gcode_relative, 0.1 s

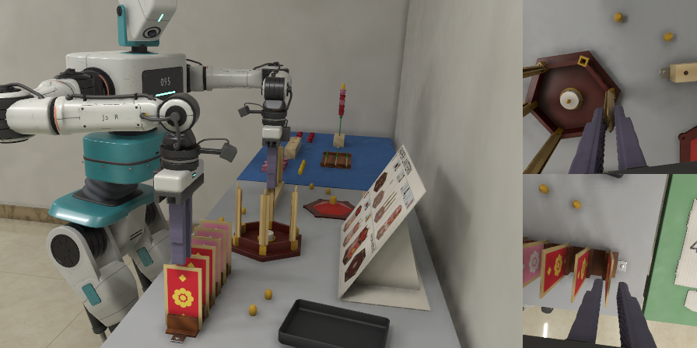R 451 -449 161, 0 0 -100, 18 -98 0, 20. L 440 66 150, 0 0 -100, -25 97 0, 13. Base. Camera 869 -1168 559, -33 90 -28, 93 36 3

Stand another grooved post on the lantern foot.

T2 G91 G1 X0.0 Y0.0 Z0.0 A0.0 B0.0 C0.0 S28.3
